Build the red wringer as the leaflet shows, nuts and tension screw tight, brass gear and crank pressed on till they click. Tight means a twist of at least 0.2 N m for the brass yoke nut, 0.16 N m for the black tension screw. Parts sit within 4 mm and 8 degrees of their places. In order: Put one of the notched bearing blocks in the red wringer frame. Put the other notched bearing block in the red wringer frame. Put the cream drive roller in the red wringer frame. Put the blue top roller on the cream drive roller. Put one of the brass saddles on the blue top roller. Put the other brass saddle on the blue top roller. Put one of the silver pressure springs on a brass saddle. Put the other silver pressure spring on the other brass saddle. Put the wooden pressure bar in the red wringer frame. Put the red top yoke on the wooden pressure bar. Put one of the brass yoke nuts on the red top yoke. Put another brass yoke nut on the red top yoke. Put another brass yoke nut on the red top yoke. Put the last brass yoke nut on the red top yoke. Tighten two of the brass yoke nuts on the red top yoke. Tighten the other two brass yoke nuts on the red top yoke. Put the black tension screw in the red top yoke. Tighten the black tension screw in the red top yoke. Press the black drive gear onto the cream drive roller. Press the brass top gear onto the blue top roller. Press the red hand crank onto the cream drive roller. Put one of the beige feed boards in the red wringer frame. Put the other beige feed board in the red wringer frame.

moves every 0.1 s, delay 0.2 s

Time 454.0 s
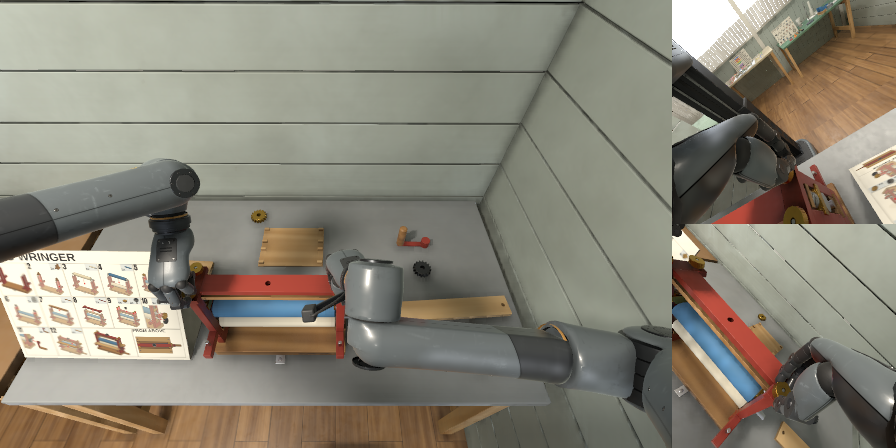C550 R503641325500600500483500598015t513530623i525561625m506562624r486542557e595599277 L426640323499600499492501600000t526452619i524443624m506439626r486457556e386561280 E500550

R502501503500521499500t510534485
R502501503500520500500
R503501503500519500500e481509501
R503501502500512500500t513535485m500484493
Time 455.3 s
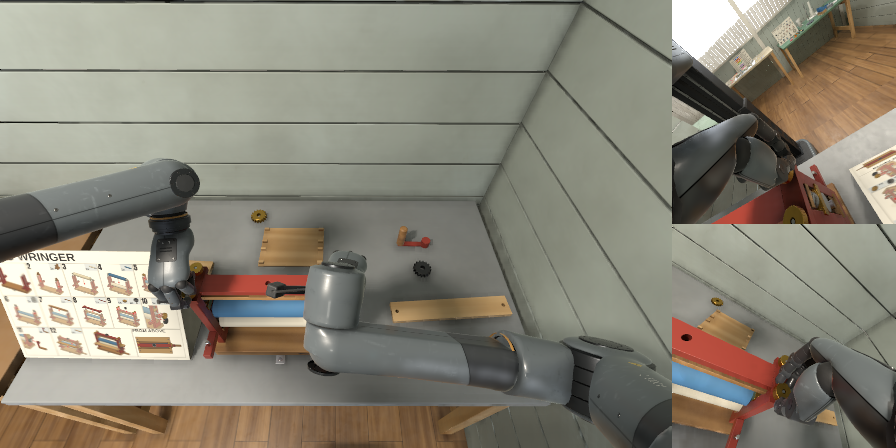C550 R502640325500600500523500597019t511527623i525562625m506564625r486542556e584607277 L426640323500600499492501600000t526452619i524443624m506439626r486457556e387561280 E500550

R502501500499460500500t504492500i501511500m500509500r500499505e538471502
R502500500500456501500t505493500m500506500r500499505
R502500500499456501500t504497500i501505500m500503500r500499505
R501500501499464501500r500499505
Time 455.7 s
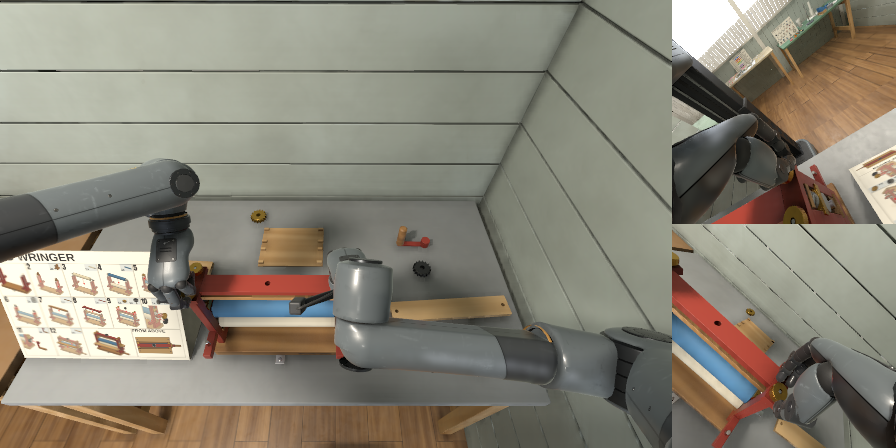C550 R503639325501600500473500596032t513522623i526570624m506571624r487541560e600595278 L426641323499600499492501600000t526452619i524443624m506439626r486457556e386561280 E500550

R501500501500474501500r500499505
R501502501500486501500t501501500
R501505501499495501500
hold
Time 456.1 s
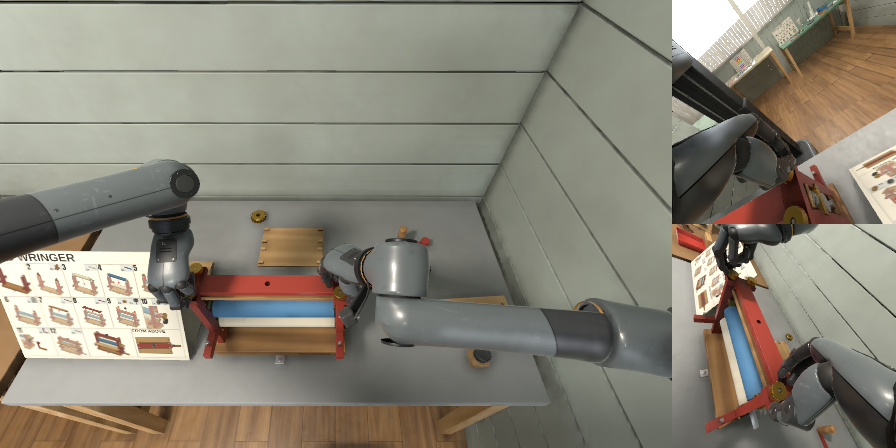C550 R503639325501600501432500573036t516520623i526573624m506572624r487540566e606586279 L426641323499600499492501600000t526452619i524443624m506439626r486457556e386561280 E500550

R501502501
hold
hold
R501501500
R500502499t500502500i500498500m500498500
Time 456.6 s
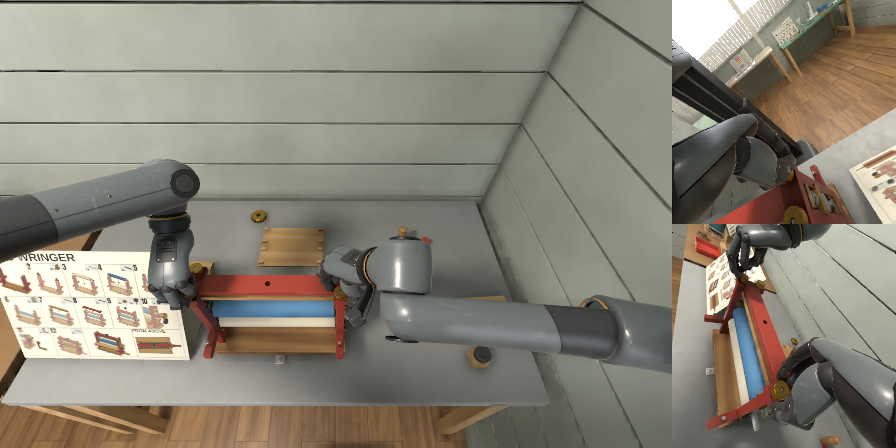C550 R503640324500600500430500572035t517521623i526573624m506572624r487540567e606586279 L426641323499600499492501600000t526452619i524443624m506439626r486457556e386561280 E500550

Rt500504500i500496500m500496500
Ri500496500m500496500
Rt500503500i500496500m500496500
Rt500503500i500496500m500496500
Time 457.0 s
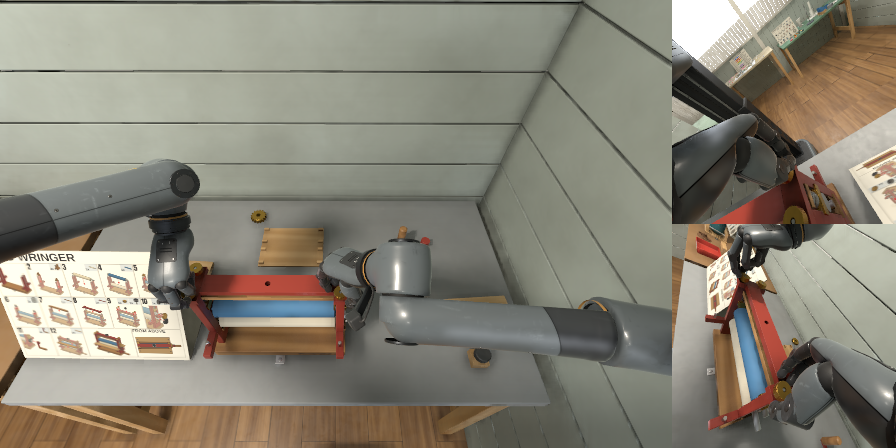C550 R503641324500600500430500572032t517522623i526571624m506571624r487540567e606587279 L426641323499600499492501600000t526452619i524443624m506439626r486457556e386561280 E500550

Rt500503500i500496500m500496500
Rt500503500i500496500m500496500
Rt500503500i500496500m500501500
Rt500503500i500496500m500501500
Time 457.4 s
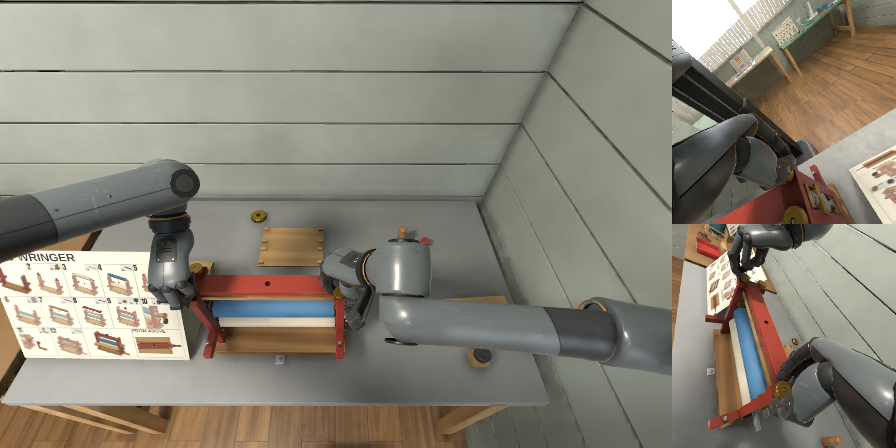C550 R503641324500600500430500572023t517527623i525566624m506566625r487540567e606587279 L426641323499600499492501600000t526452619i524443624m506439626r486457556e386561280 E500550

Rt500503500i500495500
Rt500503499i500498499m500497499
Rt501512497i500494498m500493498r500500498
Rt502519494i499491496m500490496r500500497
Rt502520493i499489496m500490496
Rt503522492i499488496m500489496r500500497
Rr500500497
R502500502500502500500
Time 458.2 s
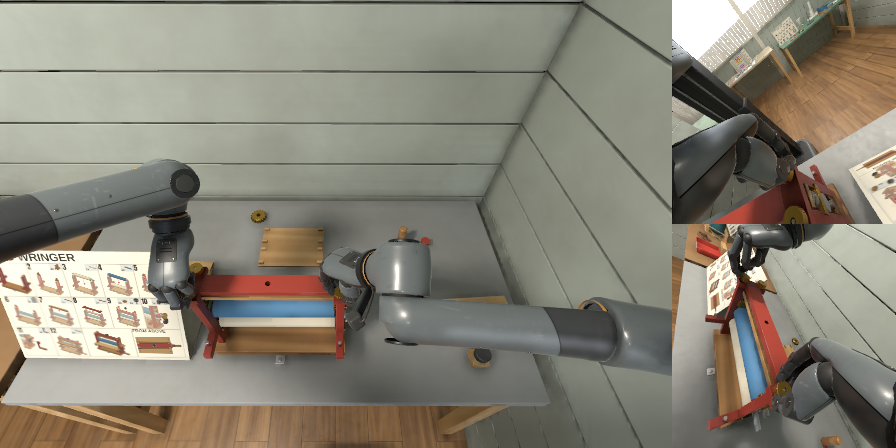C550 R503641324500600500430501572016t517531623i525562624m506565624r487540564e606587279 L426641323499600499492501600000t526452619i524443624m506439626r486457556e386561280 E500550

R501500502500509500500r500500497
R501500502500516500500e493513497
R501500502500519500500t504524491i499487496m500488495r500500497
R502501503500520500500t506528489i499485495m500486494r500501498
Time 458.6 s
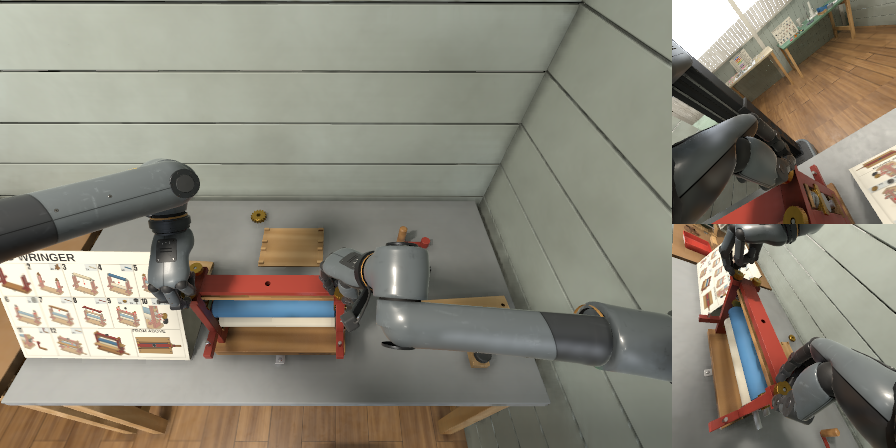C550 R502641324500600500440500580016t515531623i525562624m506565624r487540560e604590278 L426640323499600499492501600000t526452619i524443624m506439626r486457556e386561280 E500550

R502501503500521500500t508531487i499484494m500484493r500501498
R503501504500521500500t510531486
R504501504500521500500i499486494r500501499e485513500
R504501504500521499500t512532486
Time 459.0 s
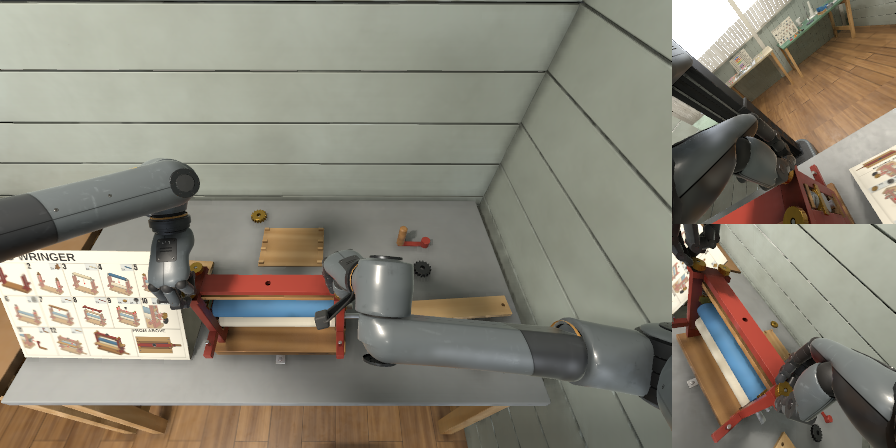C550 R502640324500600499463500593015t511531622i525560624m506565624r487541558e601595277 L426640323500600499492501600000t526452619i524443624m506439626r486457556e387561280 E500550

R506501504500521499500t506531486i499486494m500479491r500501499 Lm500522489
R507500504500521499500
R507501505500522499500
R508501504500522499500i499489496r500501500 L506500504
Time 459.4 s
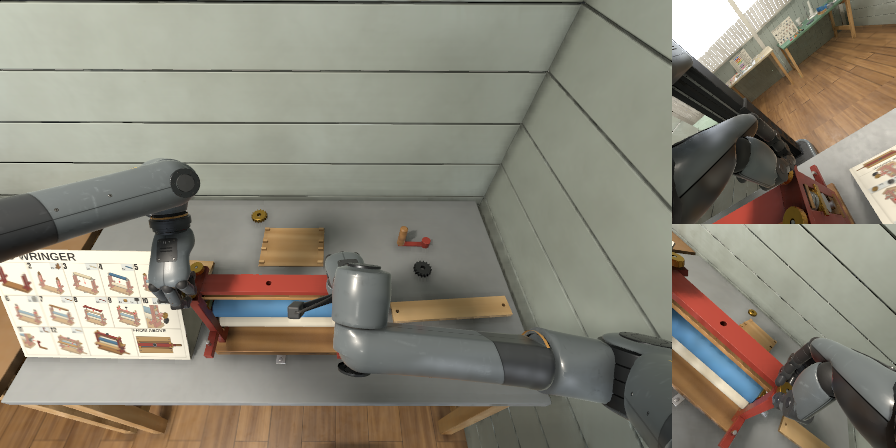C550 R502641324499600500492500600012t516533622i524557623m506566625r487542557e594602276 L427640323500600499492501600000t525452619i524443624m506439626r486457556e387561280 E500550

R510501503500522499500t502528487i499491497e482510500 Li498519492
R510501502500520499500
R511501502499513499500
Rt501528487i499492497m500478491 L506500505
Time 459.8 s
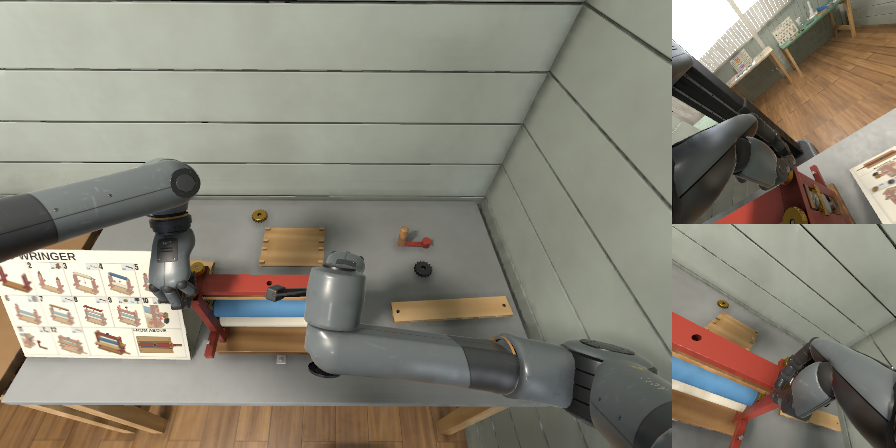C550 R502640325499600501526500597004t520538621i524550621m506566625r486543557e583608276 L427640323500600499492501600000t525452619i524443625m506439626r486457556e388561280 E500550

hold
Rt502529486m500477490
Rt501523490i500494497m500482493 Lt498481490
Rt500508497i500498499m500494498 Lt497491495i499511495m500514492r500501502
Rt500499500i500501500m500501500 Lt493511503i500496499m500500497r500503506
Rt500499500i500502500m500501500 L506499505t491526505i501487500m500489498r500501507
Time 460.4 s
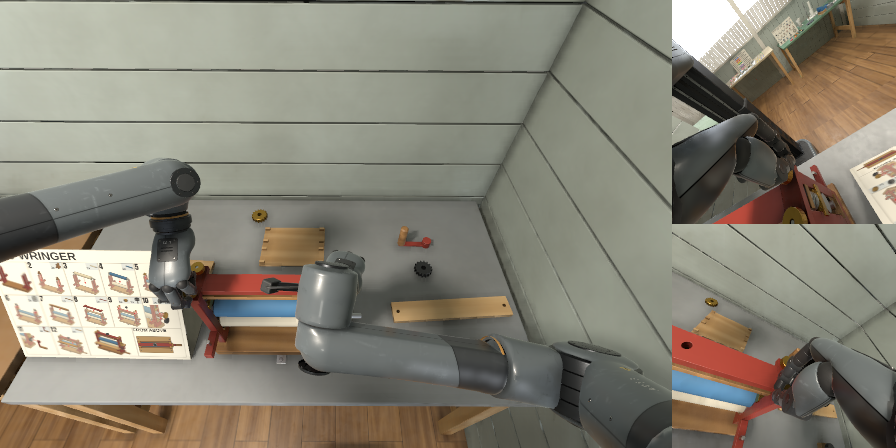C550 R502640325499600500529500596004t519537622i524548621m506567626r486543557e582609276 L427640323500600499492501600000t525451619i524443625m506439626r486457556e388561280 E500550

Rt500499499i500503500m500502499 L506499504t491528505i501486500m500488499r500500507
R511502501t500499499i500504500m500502499 Lt491531505m500488499r500500506
Rt500494500i501511502m500505499r500499501 Lt491530504m500495500
Rt499488501i502520503m500509499r500499505 Lt496512501m500499500r500501502
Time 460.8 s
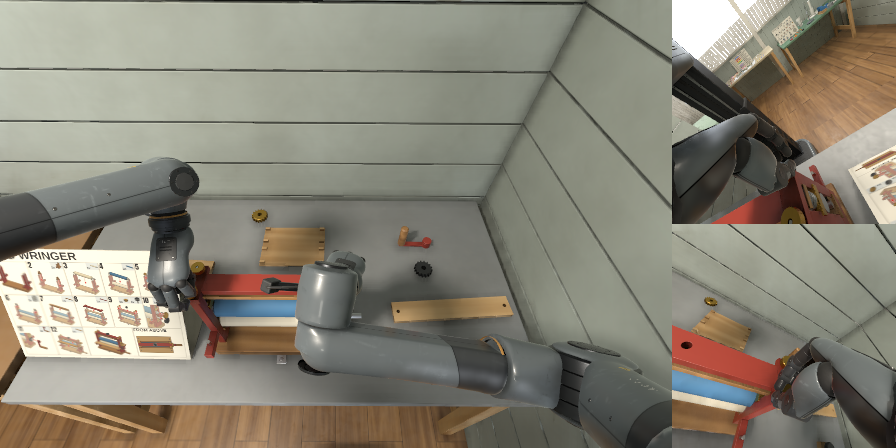C550 R502640325499600500530500595009t519534622i524549620m506570626r486543557e582609276 L428640324500600500492500600029t518473623i526429625m506428624r487459565e388561280 E500550

Rt498489502i502526505m500505500 Lt500501500m500502501
R510501500t498492501i503533505m500501499r500499505 L503499498t501495500
Ri503536505m500496500r500499505
R505502502t499498500i501514501
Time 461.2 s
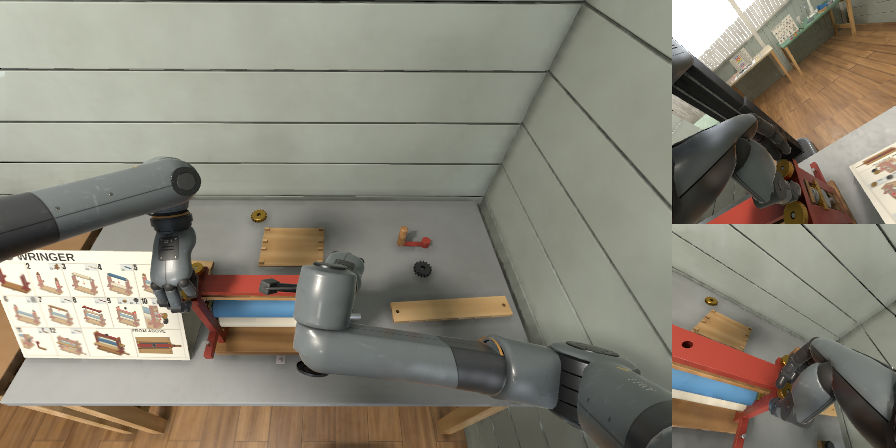C550 R502640325499600500530500595027t518524623i525559621m506576625r487542561e581609276 L428640324500600500492500600040t515484624i526428625m506427625r487460567e388561280 E500550

Ri500499501r500499504 L500500501500499500500
R497501502i500497501 L497500500t501499500
Ri500497501 L497500500
R498500500i500498501 L499500500
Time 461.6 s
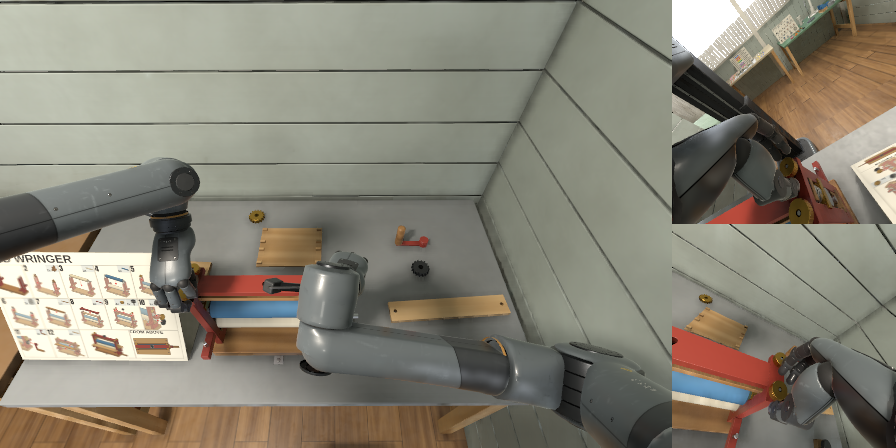C550 R502640325500600500531500595037t517521623i526576625m506573625r487540566e580609275 L427640323500600500491500600036t516479624i526428625m506428625r487460567e386561279 E500550

R500499500i500499500 L501499500
R501495500i500499500 L502495500
R501492500 L501491500
R500491499 L500490500
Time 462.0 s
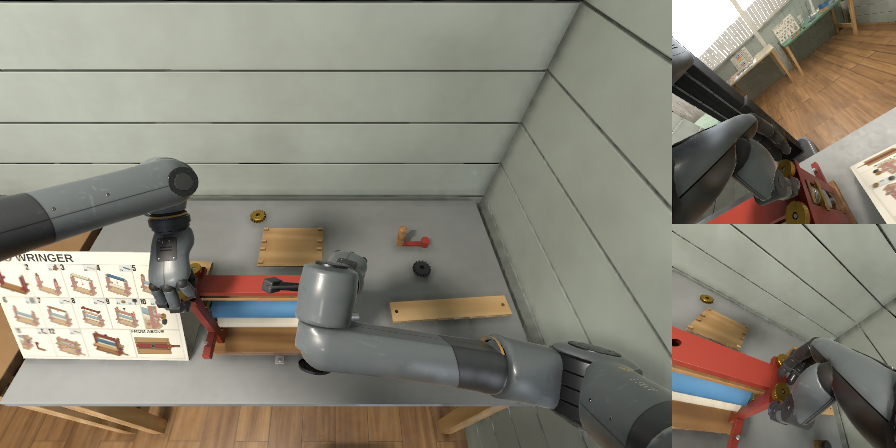C551 R502639325500600499531501595036t517521623i526573625m506573625r487540567e580609275 L427639323500600500491500600035t517479624i526428625m506428625r487460567e385561279 E500550

R500491499 L500492500
R500495500500499500500 L500496500500501500500
R501501501500497500500 L500501500500500500500
R501503500500490500500 L501502500500493500500
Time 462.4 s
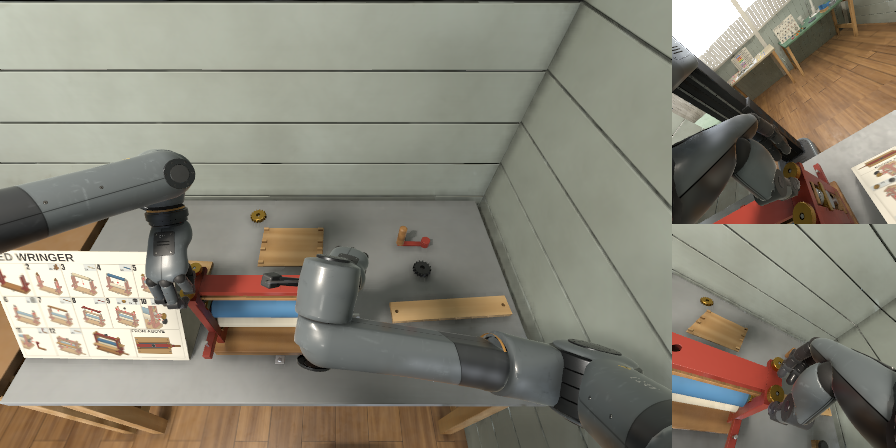C551 R502636325500600499530501595035t517521623i526573625m506573625r487540567e580608276 L427636323500600500492500600035t517479624i526428625m506428625r487460567e385559279 E500550

R500502499500480500500 L501502500500484500500
R500502499500468500500e534479502 L500501500500474500500
R500502499500459500500 L500502499500467500500
R501502499500456501500 L501502499500464500500
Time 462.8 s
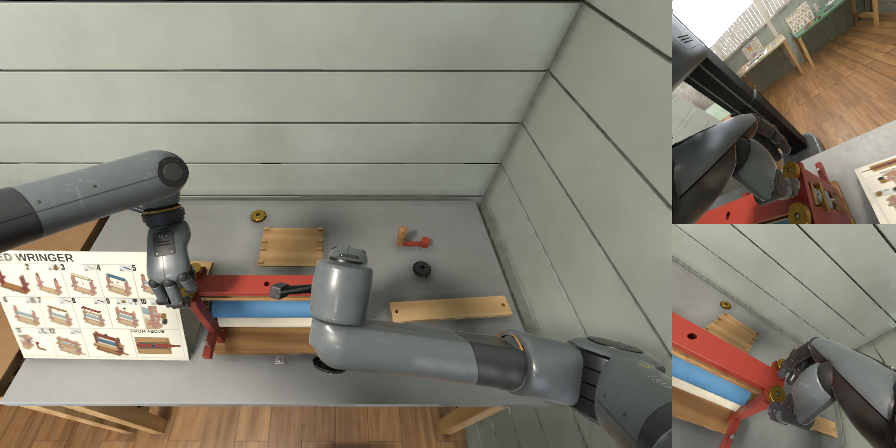C551 R502637324500600499500501600035t517521623i526573625m506573625r487540567e589603276 L427637323500600500469500595035t517479624i526428625m506428625r487460567e384559276 E500550

R501501499500457501500e536466502 L501502499500465499500
R501501499500465501500 L501502499500471499500
R500501499500474501500 L500504499500479499500
R500504500499486501500 L500506500500489500500
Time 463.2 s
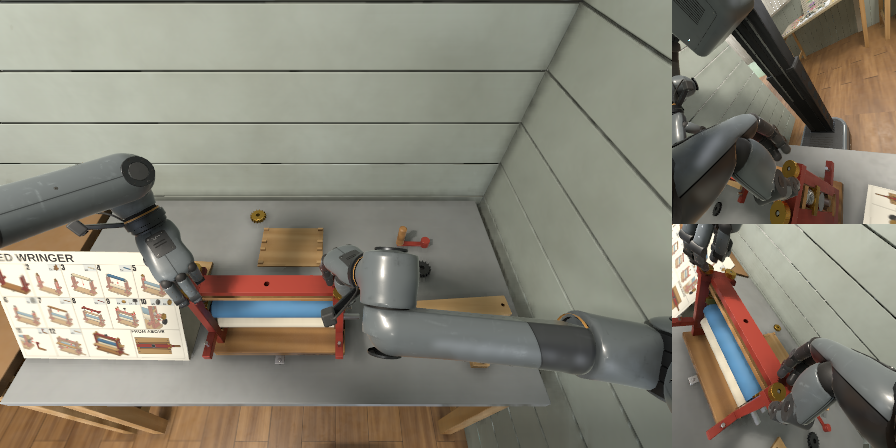C551 R502638324501600500447500585035t517521623i526573625m506573625r487540567e601593277 L427638323500600500430500571035t517479624i526428625m506428625r487460567e380557271 E500550

R500506500 L500506500
R500504500
R500501499500500500500
hold
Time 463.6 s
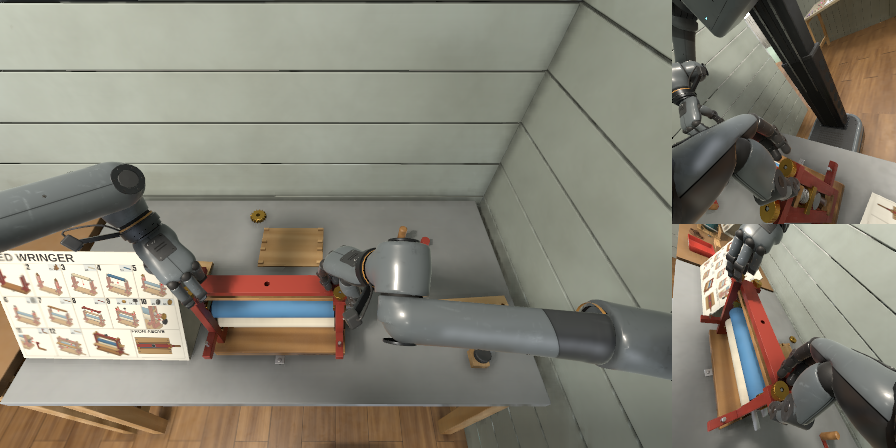C551 R502640324500600499433501574035t517521623i526573625m506573625r487540567e605588278 L428640323500600499420500560035t517479624i526428625m506428625r487460567e379557267 E500550

L500500499
R500500500
hold
R500500500
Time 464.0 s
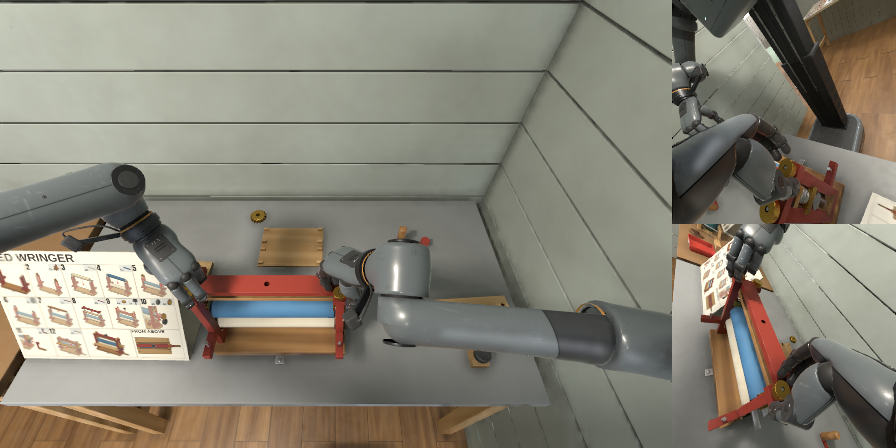C551 R502640324500600499433501574035t517521623i526573625m506573625r487540567e605588278 L428640323500600499420500560035t517479624i526428625m506428625r487460567e379557268 E500550

hold
R499500499
hold
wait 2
L501501501
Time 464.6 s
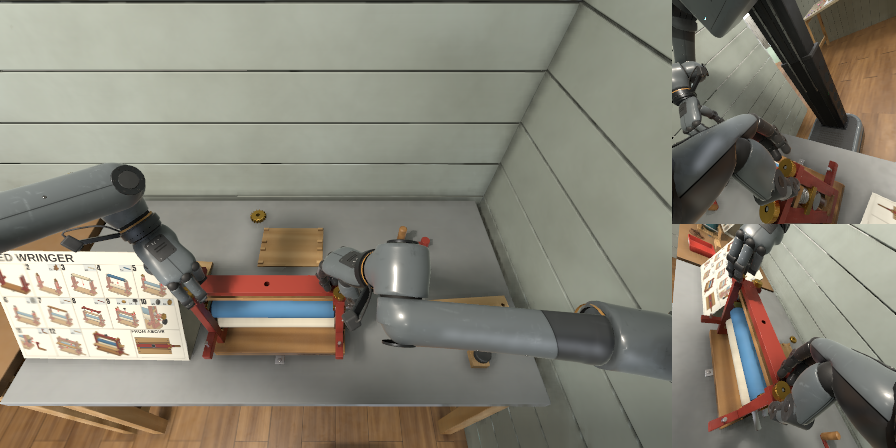C551 R502640323500600499433501574035t517521623i526573625m506573625r487540567e605588278 L428640323500600499420500560035t517479624i526428625m506428625r487460567e379557267 E500550

R499500499t500502501i500496500m500497500 L501503501t500498500i500503500m500503500
Rt500504501i499494500m500494500 Lt500495500i500505500m500506500
Rt500505500i499493500
Rt500506500i499493500m500494500 Lt500496500i500505500m500506500
Rt500506500i499493500m500494500 Lt500496500i500505500m500506500
